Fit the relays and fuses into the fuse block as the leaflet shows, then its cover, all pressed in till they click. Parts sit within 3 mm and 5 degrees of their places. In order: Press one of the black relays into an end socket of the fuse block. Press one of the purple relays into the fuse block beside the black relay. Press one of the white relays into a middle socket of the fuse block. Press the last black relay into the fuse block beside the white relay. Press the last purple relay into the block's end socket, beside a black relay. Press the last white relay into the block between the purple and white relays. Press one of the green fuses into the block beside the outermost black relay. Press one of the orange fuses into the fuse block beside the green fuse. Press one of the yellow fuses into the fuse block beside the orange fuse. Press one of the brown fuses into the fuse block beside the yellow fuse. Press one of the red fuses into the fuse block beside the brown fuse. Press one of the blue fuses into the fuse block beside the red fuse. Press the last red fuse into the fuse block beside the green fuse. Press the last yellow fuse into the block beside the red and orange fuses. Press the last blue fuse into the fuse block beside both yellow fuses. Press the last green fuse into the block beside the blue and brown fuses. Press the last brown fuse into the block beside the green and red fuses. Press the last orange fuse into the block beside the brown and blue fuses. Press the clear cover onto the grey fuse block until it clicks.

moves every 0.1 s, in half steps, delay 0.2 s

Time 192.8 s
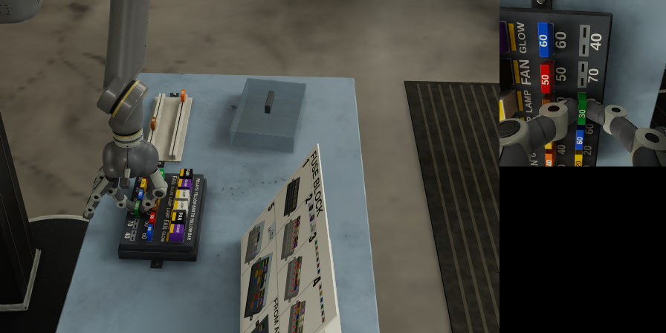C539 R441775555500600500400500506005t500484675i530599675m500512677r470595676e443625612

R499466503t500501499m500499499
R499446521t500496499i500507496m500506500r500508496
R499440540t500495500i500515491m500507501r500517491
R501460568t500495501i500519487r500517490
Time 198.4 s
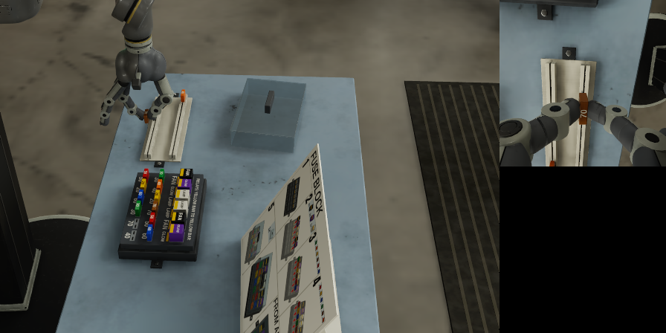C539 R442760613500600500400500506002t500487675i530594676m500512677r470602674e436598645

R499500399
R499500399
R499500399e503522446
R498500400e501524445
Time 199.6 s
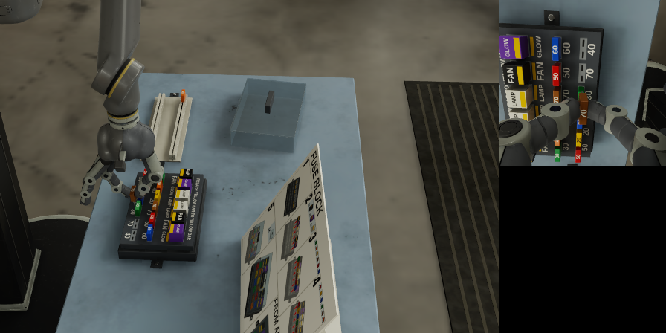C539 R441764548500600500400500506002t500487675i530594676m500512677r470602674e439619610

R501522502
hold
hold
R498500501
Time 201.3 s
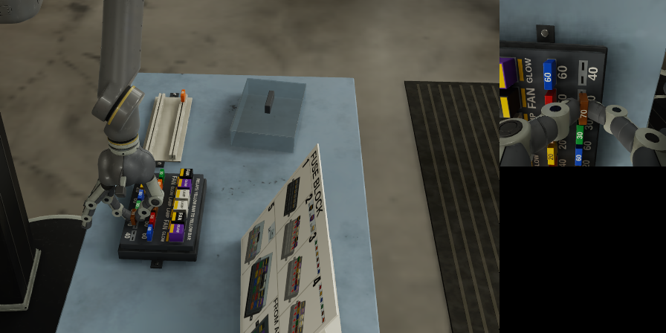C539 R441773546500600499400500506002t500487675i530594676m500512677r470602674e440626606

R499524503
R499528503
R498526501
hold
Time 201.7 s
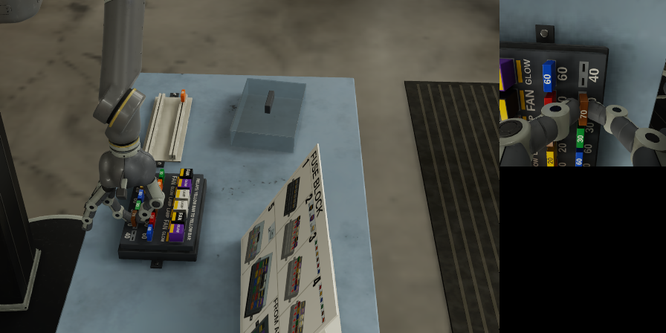C539 R441774546500600499400500506002t500487675i530594676m500512677r470602674e441628606

R496508502
R496502502
R496498502
R496494502
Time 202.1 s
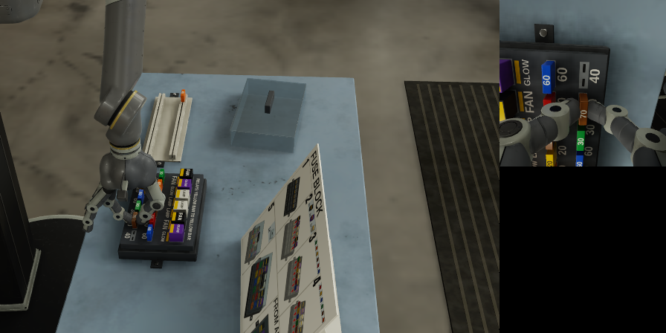C539 R441775546500600500400500506002t500487675i530594676m500512677r470602674e441627606

hold
hold
R496498500t500517492m500475487r500505497
R496500500t500506498m500491497r500502499
Rt500499500m500501500r500501500
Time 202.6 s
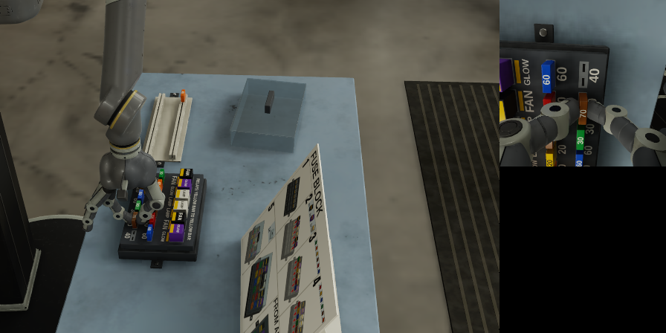C539 R441775546500600500400500506002t500486675i530594676m500512677r470602674e441627606

R496498500t500498500m500502500
R496484500t500498500m500502500r500499500
R497464503t500501499m500500499r500498501
R502444523t500497499i500507497m500505500r500503498
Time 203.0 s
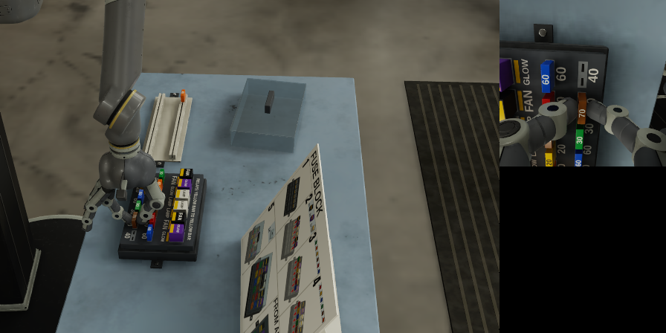C539 R441773546500600500400500506008t500482676i530594676m500514677r470602674e441626606

R506440546t500494500i500515492m500506501r500514491
R512460574i500522488m500506501r500515490
R515486594i500517489r500512491
R517500602i500513490r500507495
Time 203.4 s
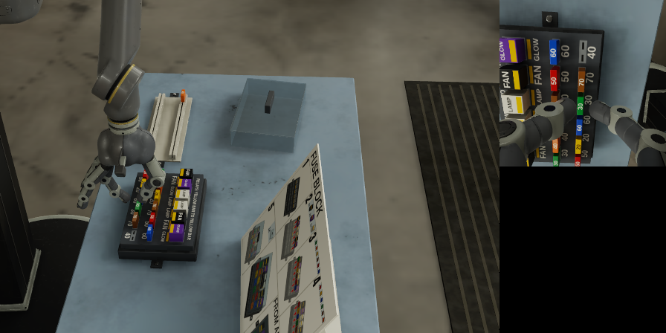C539 R442762555500600499400500506017t500479675i530609669m500519678r470613667e440615616

R516500605i500509493r500505495
R515500603r500505496
R515500603i500504497r500507494
R516502605r500506495
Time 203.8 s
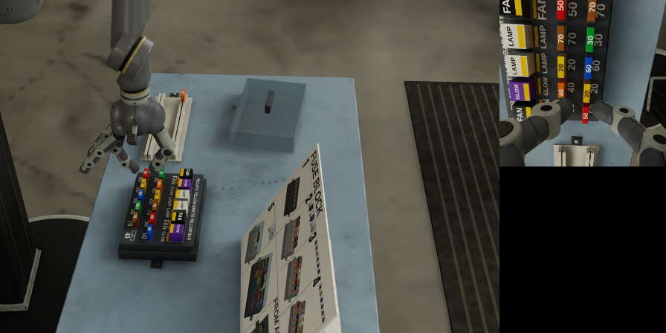C539 R445762579500600499400500506020t500477676i530624658m500520678r470619662e441608630

R515500603
R515500603502500499500e493480556
R517500602r500502498e493482556
R517500602e493488565
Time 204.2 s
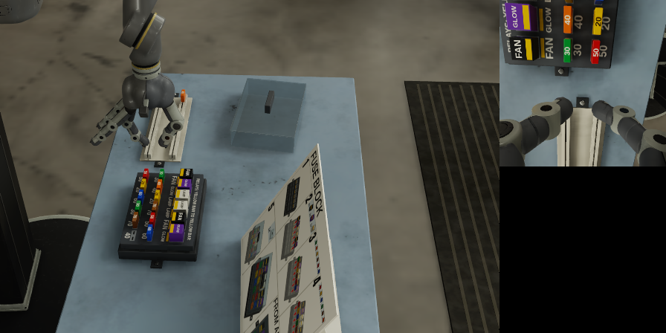C539 R449762602500600500400500506020t500477676i530625657m500520678r470623658e440604644

R515500603e491490570
R516502605e490494573
R515500603r500503497
R515500603
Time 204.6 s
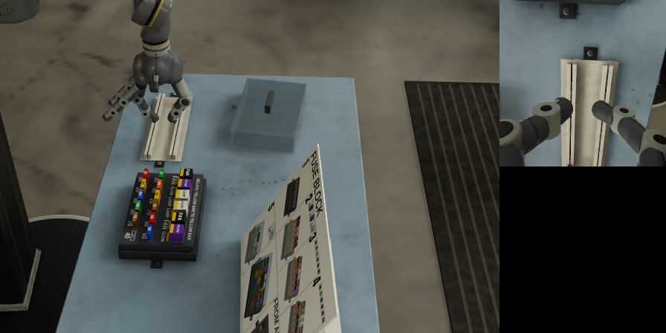C539 R452762625500600500400500506020t500477676i530625657m500520678r470622659e438602660

R517500602
R517500602
R515500603
R516504601
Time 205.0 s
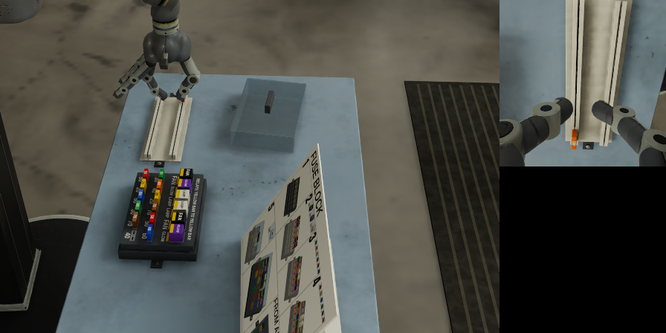C539 R456762648500600500400500507020t500477676i530625657m500520678r470622659e433601678

R514512593
R509532566
R507550539
R503556516
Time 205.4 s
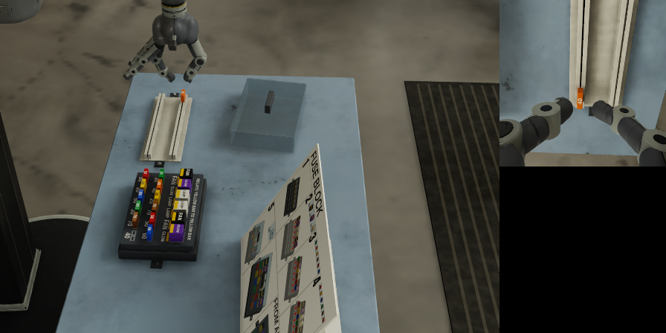C539 R458766668500600499400500507020t500477676i530625657m500520678r470622659e429606693

R501552502
R499544498
R500536500
R502520499
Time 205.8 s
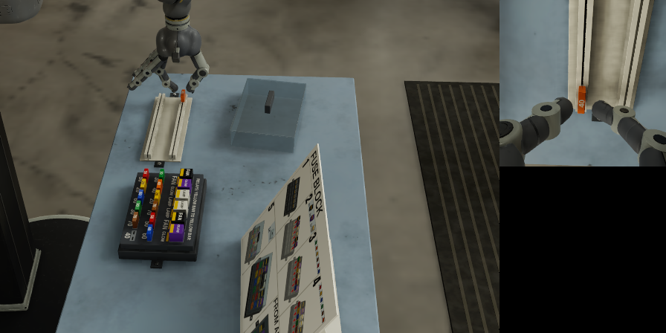C539 R459778670500600500400500506020t500477676i530625657m500520678r470622659e436615692

R499506498
hold
hold
Rt500504500m500496500r500502498
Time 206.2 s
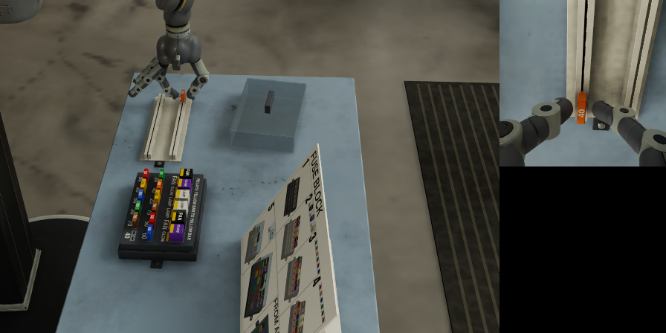C539 R459780670500600500400500506020t500477676i530625657m500520678r470622659e438617691

Rt500505500
R500500500m500495500
Rt500505500m500495500r500503497
Rt500505500m500495500
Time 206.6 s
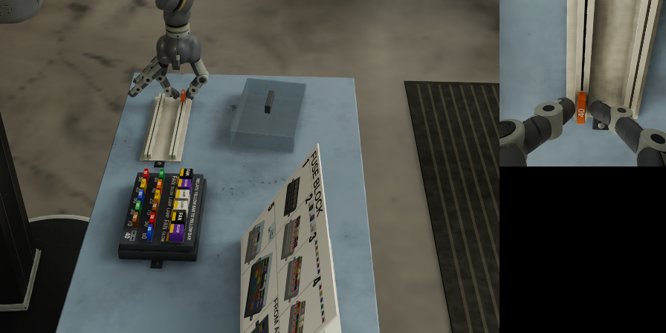C539 R459780670500600500400500506013t500481676i530625657m500517678r470621660e438617691

Rt500505500m500495500
Rt500502500m500499500
Rt500507497i500498501m500487495r500502498
Rt500516492i500495504m500475487r500499501
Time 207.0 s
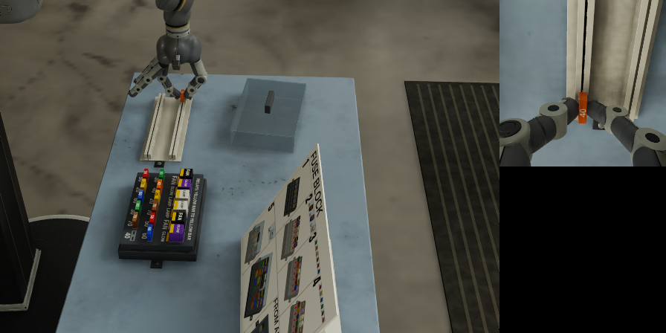C539 R459780670500600500400500506006t500484676i530625657m500514679r470621661e438617691

Rt500522488i500493506m500466480r500495504
Rt500521489i500492506r500493505
Rt500521490i500492506m500467481r500492506
Ri500492506r500492505
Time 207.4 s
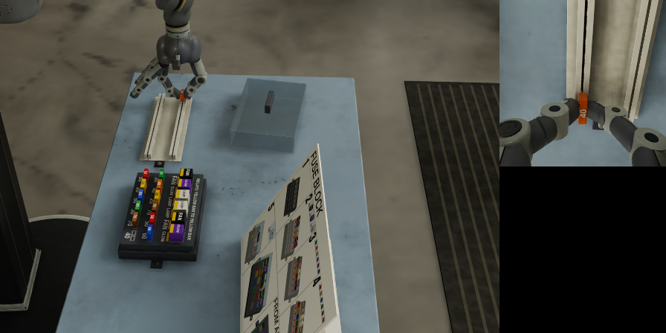C539 R459780670500600500400500506002t500486675i530618663m500512677r470615665e438617691

Ri500492505r500492505
Ri500492505r500493504
Ri500492505r500493504
R500496500i500492505r500493504
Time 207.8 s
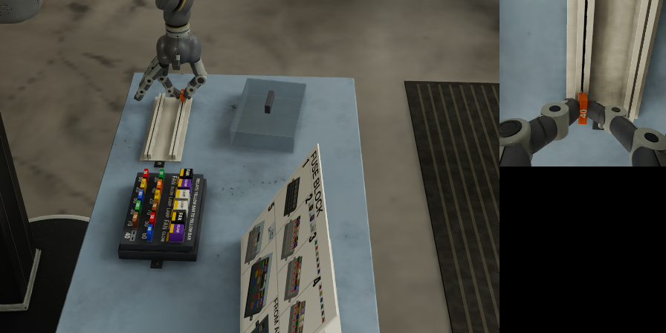C539 R459780670500600500400500506002t500486675i530607670m500512677r470606671e438617691

R500480500i500492504
R500462500
R499438498
R499424489i500497501m500466481r500498501
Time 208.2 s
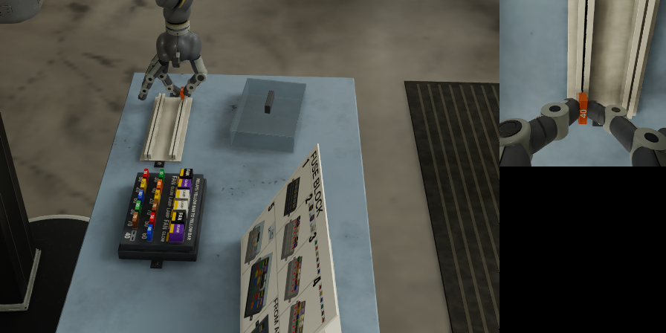C539 R459776670500600500400500506002t500486675i530598675m500512677r470600675e435613692

R494430463
R490448432
R488474408
R488494398
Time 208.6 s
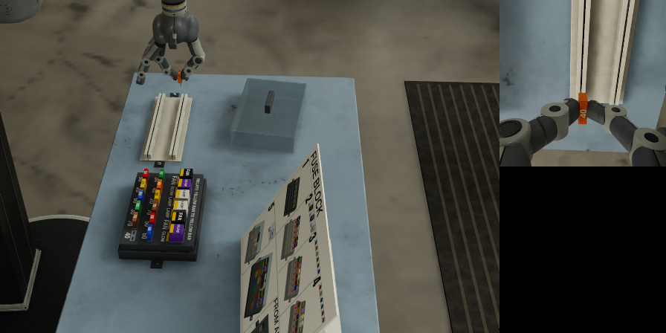C539 R458761662500600500400500506002t500486675i530595676m500512677r470598675e428601689

R486500394
R484500395
R484500395e522498415
R483500393
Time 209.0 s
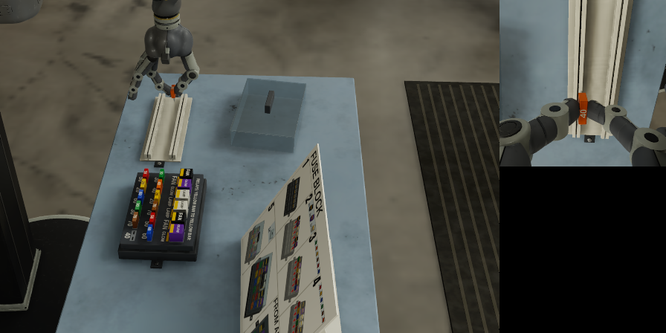C539 R455760639500600500400500506002t500486675i530595676m500512677r470598675e434600671

R486500394
R485500397
R485500397
R485500397
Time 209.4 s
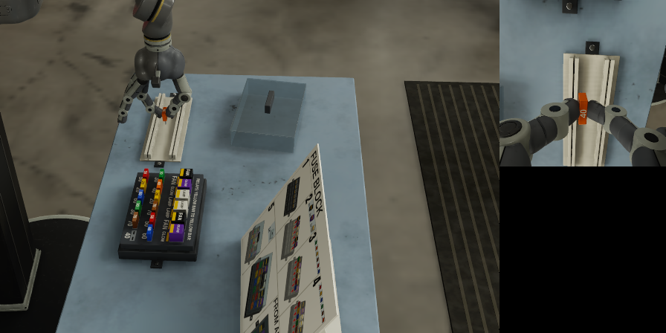C539 R451760615500600500400500506002t500486675i530595676m500512677r470598675e438601653

R486498394
R484498395
R485500397
R486500394
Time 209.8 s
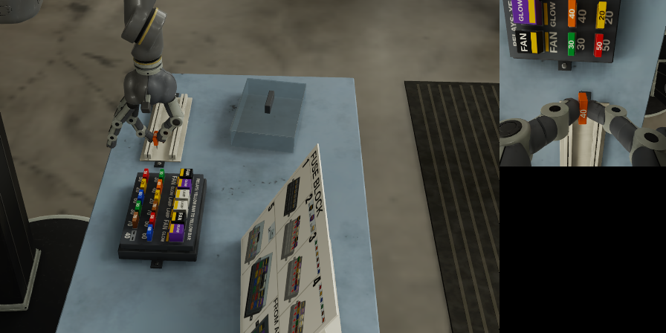C539 R448760592500600500400500506002t500486675i530595676m500512677r470598675e440604638

R486500394
R487498396
R485500397
R484500395
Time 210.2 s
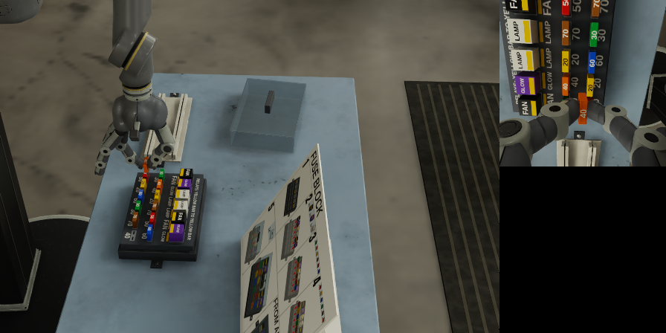C539 R445760568500600501400500506002t500486675i530595676m500512677r470598675e440610624

R484500395
R486502398
R488520417
R492538440
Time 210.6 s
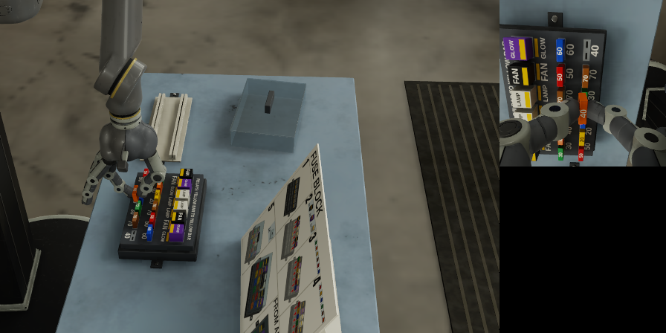C539 R442760545500600501400500506002t500486675i530595676m500512677r470598675e439617610

R496546469497500499500
R500540491
R501522502
hold
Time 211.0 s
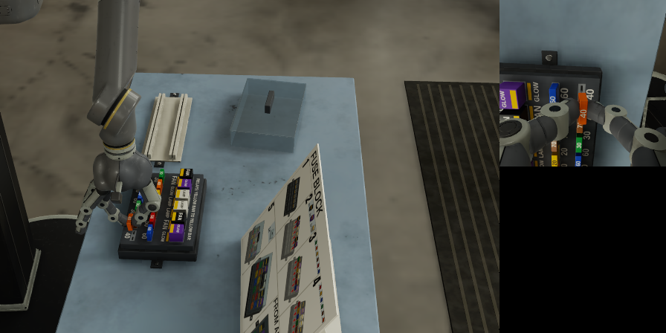C539 R440769536500600500400500506002t500486675i530595676m500512677r470598675e439627602

hold
R500500500
hold
R499502503
R499502503
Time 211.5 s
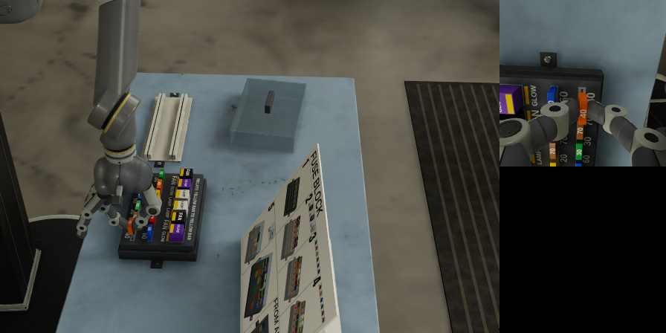C539 R440770537500600500400500506002t500486675i530595676m500512677r470598675e439627602

R498504501
R500508500
R500510500
R500508500
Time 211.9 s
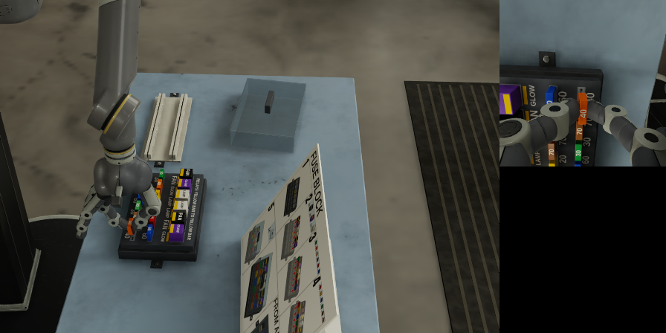C539 R440771537500600500400500506002t500486675i530595676m500512677r470598675e439628602

R500506500
hold
hold
R500508500
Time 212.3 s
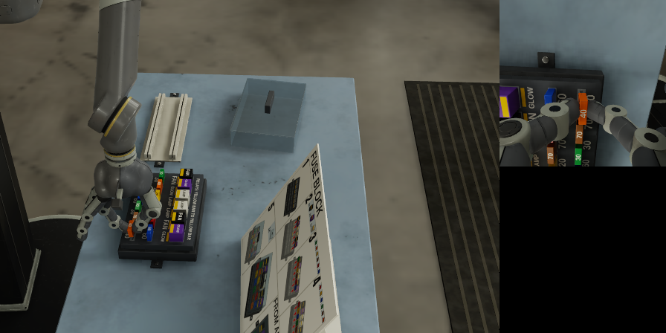C539 R440772537500600500400500506002t500486675i530595676m500512677r470598675e439628601

R500514500
R500518500
R498520501
R498526501
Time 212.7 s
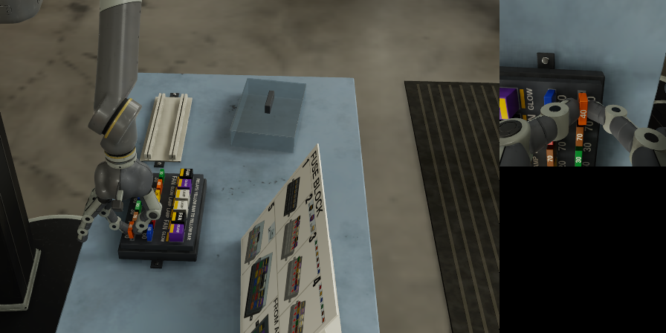C539 R440773537500600499400500506002t500486675i530595676m500512677r470598675e439629601

R498528501
R498526501
R498518501
R498510501
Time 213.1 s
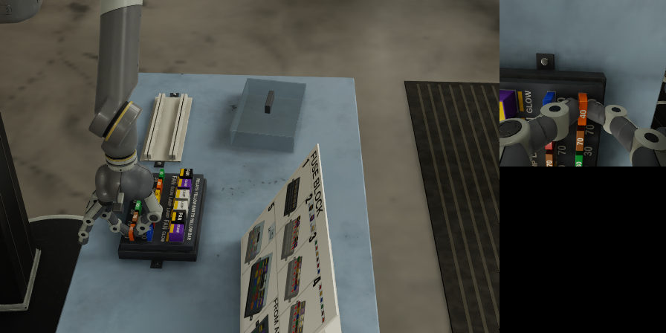C539 R440775537500600499400500506002t500486674i530595676m500511677r470598675e439631601

R498502501
R498498501
R498496501
R498496501
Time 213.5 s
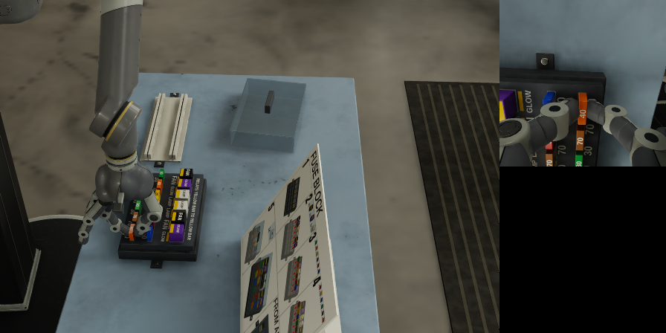C539 R440775537500600500400500506002t500486675i530595676m500511677r470598675e439630601

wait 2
R497498499t500512495m500483492
R496500500t500501500m500499500
Rt500499500m500501500
R496498500t500498500m500503500
R496484502t500498499
R499464503t500502499m500499500
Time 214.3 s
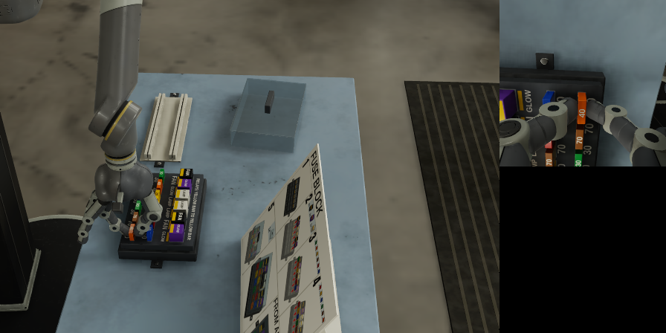C539 R440775537500600500400500506006t500483676i530595676m500513678r470598675e439630601

R509442515t500493499i500508496m500508500r500508496
R524434533t500488500i500516491m500513500r500515491
R540456558501502502500t500489500i500517490r500519487
R552482579i500516490r500516488
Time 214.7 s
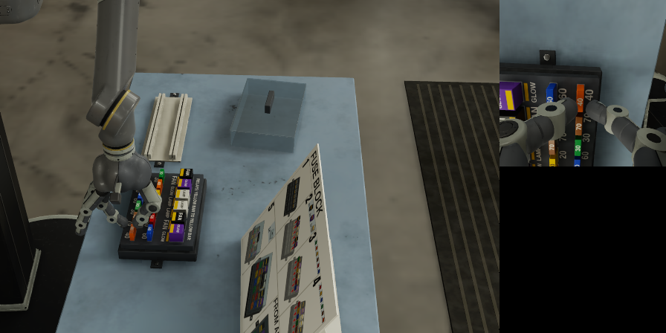C539 R441765539500600499400500506014t500480675i530599674m500517678r470602673e439621607

R558498588503502501500t500497500i500512492r500512491
R561500589502504499500i500510492m500502500r500508494
R558502588i500507494
R558500588500502500500e514492568
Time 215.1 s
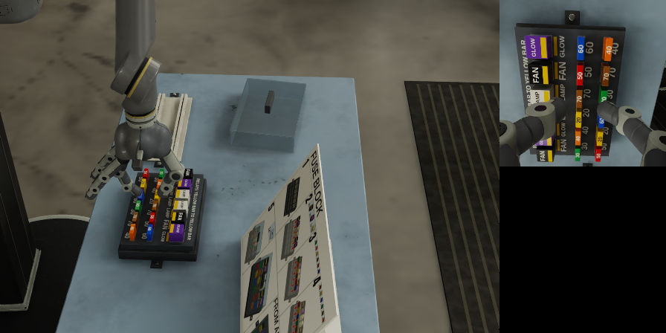C539 R453761556500600500400500509032t500471675i530619662m500527678r470622659e444617623

R559500589r500501499e512494569
R559500589500502500500e514500573
R558500588500504500500e511504572
R558500588r500502498e509508571
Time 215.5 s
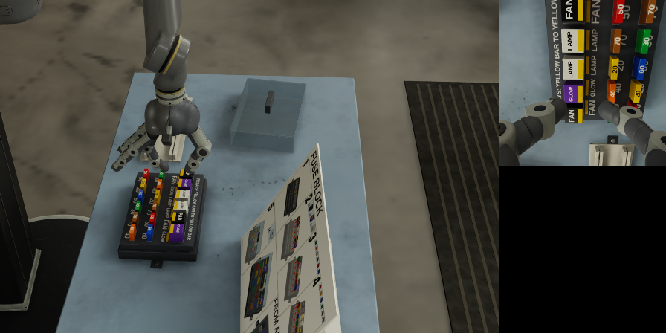C539 R466761576500600500401500510034t500470675i530624657m500528678r470623658e447616639

R558500588500502500500e506508570
R559500589500504500500
R559500589
R558502588500502500500r500503497
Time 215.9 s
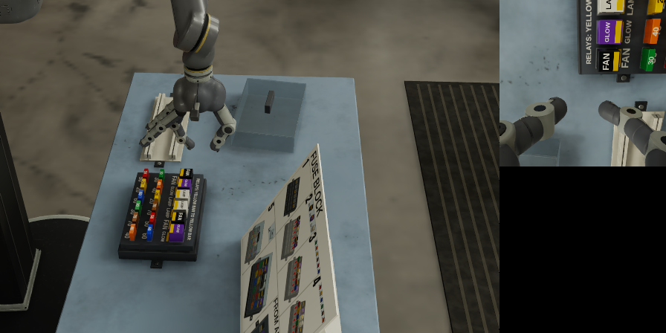C539 R479761596500600500401500513034t500470675i530624657m500528678r470623659e448617655

R558500588502502499500
R558500588502502499500
R558500588500504500500
R558500588
